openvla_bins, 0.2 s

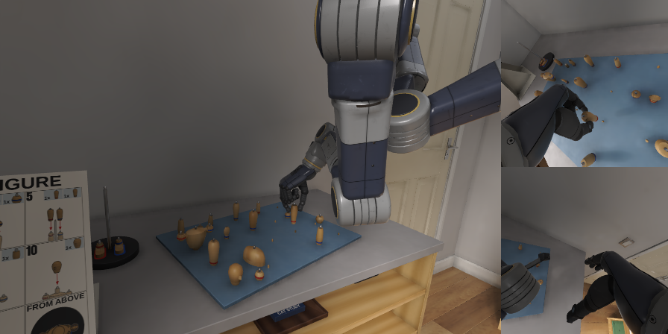R 323 -149 823, -4 97 22, -19 -22 96, 96, tips 15 -12 123, 21 106 124, 4 106 125, -13 107 122, -28 104 102. L 133 124 832, 10 97 22, 99 -9 -6, 9, tips 15 -30 124, 15 -64 125, 7 -44 65, -10 -41 57, -21 -41 52. Base. Camera 394, 4 -97 -22

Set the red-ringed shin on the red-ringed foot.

128 128 128 128 128 128 255 128 128 128 128 128 128 128 128 128 128 128 128 128 128 128 110 114 117 128 128 128 0 128 129 128 128 128 128 128 129 129 127 127 130 128 128 129 128 128 128
